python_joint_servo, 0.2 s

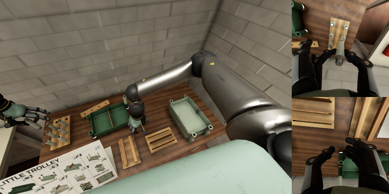R joints 83 19 -111 108 -70 -13 73, 410 -56 164, 0 1 -100, -26 97 0, 27, tips 0 -23 145, 23 22 147, 0 22 147, -23 21 146. L joints 101 59 -116 76 -75 9 30, 553 496 272, 0 0 -100, -23 97 0, 14, tips 0 16 143, 23 -78 145, 0 -15 146, -23 -78 145. Torso joints 810. Base. Camera 126 -18 830, 59 -17 -79, -28 -96 0
right.servo_j([1.452, 0.338, -1.929, 1.885, -1.216, -0.233, 1.267])
right.gripper.move(0.027)
right.move_thumb(0.000, -0.023, 0.145)
right.move_index(0.023, 0.022, 0.147)
right.move_middle(0.000, 0.022, 0.147)
right.move_ring(-0.023, 0.021, 0.146)
left.servo_j([1.758, 1.026, -2.023, 1.318, -1.305, 0.160, 0.528])
left.gripper.move(0.014)
left.move_thumb(0.000, 0.016, 0.143)
left.move_index(0.023, -0.078, 0.145)
left.move_middle(0.000, -0.015, 0.146)
left.move_ring(-0.023, -0.078, 0.145)
torso.move(0.810)
base.move(0.000, 0.000, 0.000)

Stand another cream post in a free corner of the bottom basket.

right.servo_j([1.452, 0.338, -1.929, 1.884, -1.216, -0.232, 1.266])
right.move_index(0.023, 0.021, 0.146)
right.move_middle(0.000, 0.021, 0.146)
right.move_ring(-0.023, 0.022, 0.146)
left.servo_j([1.712, 0.959, -1.988, 1.344, -1.290, 0.140, 0.629])
left.gripper.move(0.000)
left.move_thumb(0.000, -0.021, 0.117)
left.move_index(0.023, -0.077, 0.146)
left.move_middle(0.000, 0.038, 0.098)
